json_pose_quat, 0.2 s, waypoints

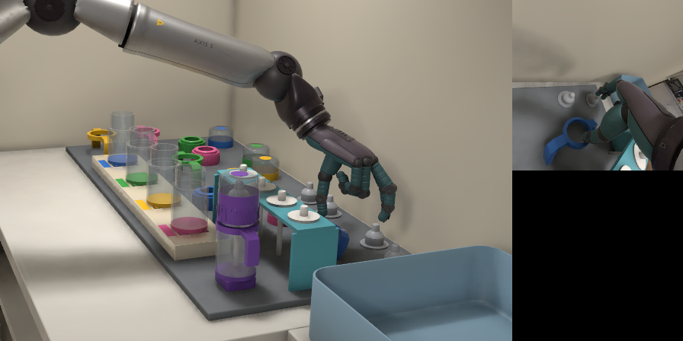R 767 -285 884, 0 -17 -99, 70 -70 12, 82, tips 15 -2 124, 24 95 126, 6 95 125, -10 40 66, -21 39 59. Base. Camera 102 -1340 1315, 41 87 -29, 91 -41 4
{"arm": {"position": [0.767, -0.285, 0.884], "rotation": [0.077, 0.923, 0.376, -0.032], "gripper": 0.082, "thumb": [0.015, -0.002, 0.124], "index": [0.024, 0.095, 0.126], "middle": [0.006, 0.095, 0.125], "ring": [-0.010, 0.040, 0.066], "little": [-0.021, 0.039, 0.059]}, "base": [0.000, 0.000, 0.000]}

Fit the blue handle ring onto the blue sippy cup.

{"arm": {"position": [0.756, -0.285, 0.881], "rotation": [0.073, 0.922, 0.379, -0.031], "ring": [-0.010, 0.040, 0.065], "little": [-0.022, 0.038, 0.060]}, "base": [-0.001, 0.001, 0.000]}
